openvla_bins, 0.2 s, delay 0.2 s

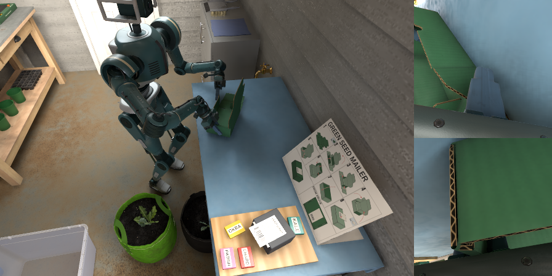R 71 -34 1277, 58 67 46, 34 -71 61, 9. L 61 -244 1459, -10 99 -10, 7 11 99, 0. Base. Camera 975, 0 -65 -76

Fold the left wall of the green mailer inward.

128 128 128 128 128 128 0 139 137 117 133 136 136 0 128 128 128
